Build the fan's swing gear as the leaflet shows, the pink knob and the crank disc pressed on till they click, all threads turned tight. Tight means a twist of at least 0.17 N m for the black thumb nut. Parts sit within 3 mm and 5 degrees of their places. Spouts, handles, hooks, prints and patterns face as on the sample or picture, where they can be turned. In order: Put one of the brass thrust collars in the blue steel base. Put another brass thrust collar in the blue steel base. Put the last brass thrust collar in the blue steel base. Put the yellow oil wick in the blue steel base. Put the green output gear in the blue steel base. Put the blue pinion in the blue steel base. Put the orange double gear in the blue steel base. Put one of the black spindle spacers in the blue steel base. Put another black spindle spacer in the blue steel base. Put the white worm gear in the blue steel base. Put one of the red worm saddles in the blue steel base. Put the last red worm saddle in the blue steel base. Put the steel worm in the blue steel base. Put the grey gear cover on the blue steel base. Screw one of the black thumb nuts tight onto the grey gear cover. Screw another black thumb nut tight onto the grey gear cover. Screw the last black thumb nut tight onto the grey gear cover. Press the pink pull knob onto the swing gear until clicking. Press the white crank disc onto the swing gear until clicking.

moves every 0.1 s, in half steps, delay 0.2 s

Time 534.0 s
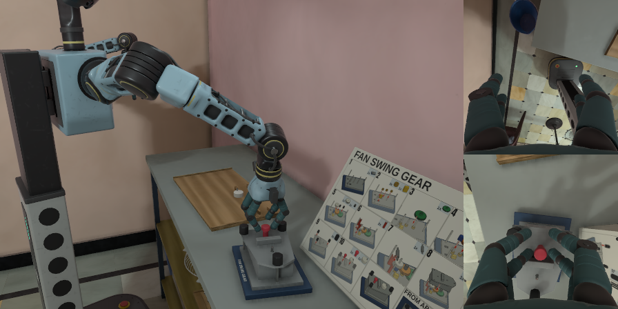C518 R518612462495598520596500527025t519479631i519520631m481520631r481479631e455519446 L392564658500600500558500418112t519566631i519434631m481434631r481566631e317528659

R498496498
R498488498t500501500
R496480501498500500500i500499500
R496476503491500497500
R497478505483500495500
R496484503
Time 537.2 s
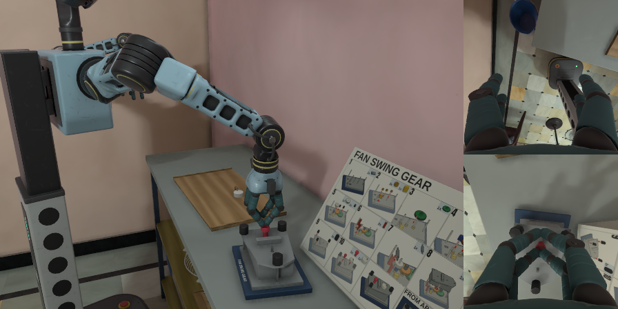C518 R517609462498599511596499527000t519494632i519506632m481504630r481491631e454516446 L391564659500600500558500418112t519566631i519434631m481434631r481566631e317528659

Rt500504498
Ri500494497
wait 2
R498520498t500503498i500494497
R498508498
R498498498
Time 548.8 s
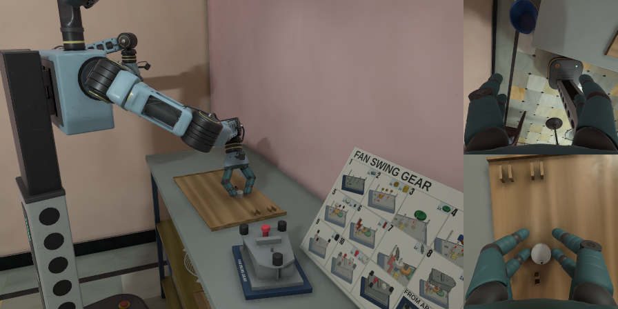C518 R504630549514591460405500468032t519476631i519524631m481525631r481475631e478564498 L391564658500600500558500418112t519566631i519434631m481434631r481566631e317528659

Rt500504498i500491497m500490497r500509497
hold
Rt500504499i500494498m500490497r500510497
Rr500510498
hold
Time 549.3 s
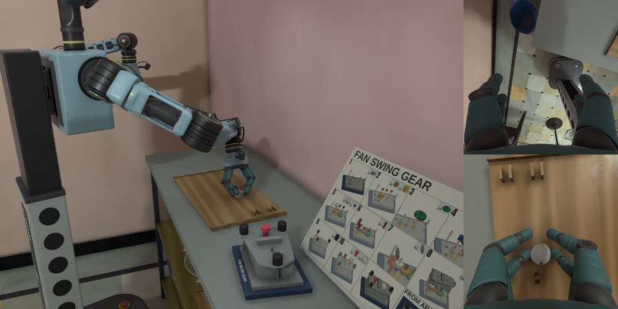C518 R504630549514591460405500468018t519481629i519515629m481522631r481477630e478564498 L391564658500600500558500418112t519566631i519434631m481434631r481566631e317528659

Ri500499500m500490498
hold
R500498498t500496502i500508503m500499501r500502500
R500488498m500498500r500503500
R499474492500506500500
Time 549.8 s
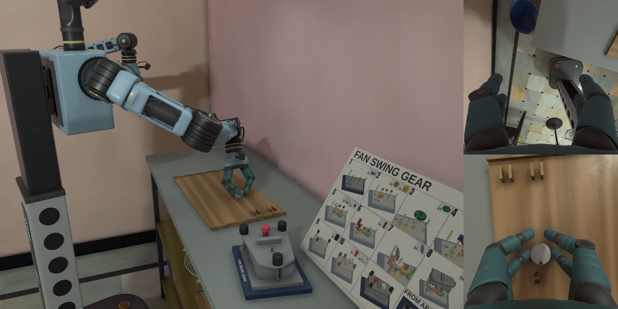C518 R504630549514591460405500468012t519483629i519512628m481522631r481477631e478564498 L391564658500600500558500418112t519566631i519434631m481434631r481566631e317528659

R501458469500526500500i500504501m500496500r500504500
R504448440500550500500r500505499
R506444408500578500500m500495499r500505499e505472436
R508448385500596502500r500506499e504460420
R510452372500610502500m500494498e496458409
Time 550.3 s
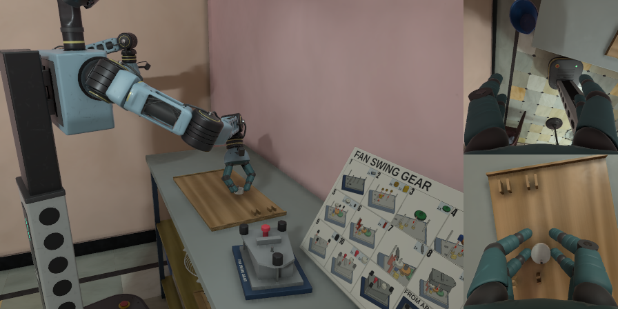C518 R504626547511591459403500475024t519480631i519520631m481523632r481477632e479562495 L391564659500600500558500418112t519566631i519434631m481434631r481566631e317528659

R510458370500616502500e487458405
R510462370498618500500m500494498r500507498
R512464370498616500500m500493498
R512466372498616500500r500508498
R512468374498616502500
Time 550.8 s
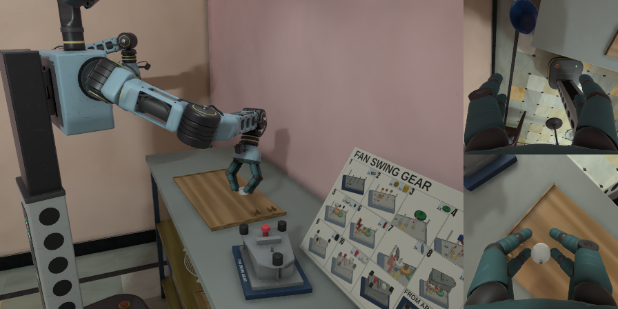C518 R506616522480591464412500548025t519480631i519521631m481523631r481477632e477554477 L391564658500600500558500418112t519566631i519434631m481434631r481566631e317528659

R515470376500616500500m500492498r500508498
R517470377500616500500r500509498
R519472377500616500500
R519472377500616500500m500491498
R521474377500616500500r500510497
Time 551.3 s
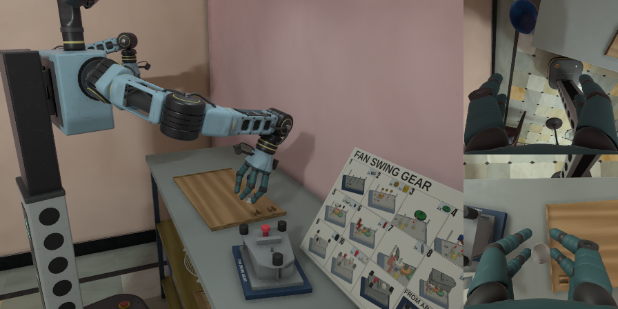C518 R508610498459591490474500597025t519480631i519521631m481523631r481477632e470544459 L391564658500600500558500418112t519566631i519434631m481434631r481566631e317528659

R523474376498614500500m500490498
R525476378498614500500
R527478375498614500500r500510497
R527482375500616498500m500489497
R529486373500614498500r500511497
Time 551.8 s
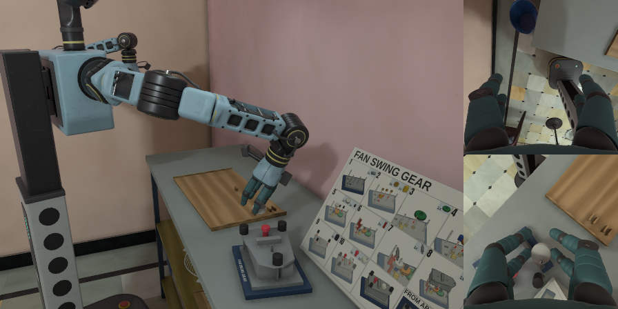C518 R513605474463590522552500586025t519480631i519521631m481523632r481478632e462530449 L391564658500600500558500418112t519566631i519434631m481434631r481566631e317528659

R527500377500610498500
R525516388498598498500m500488496
R516534420498570500500r500512496
R508542454498540500500m500488496
R503534483m500488496
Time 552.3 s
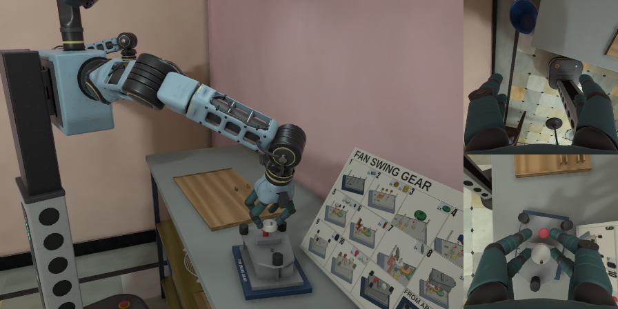C518 R519604450489590542597500525025t519480631i519521631m481523632r481478632e458524447 L391564658500600500558500418112t519566631i519434631m481434631r481566631e317528659

R499520496m500487496
Rr500513496
hold
hold
Rm500486496r500514496
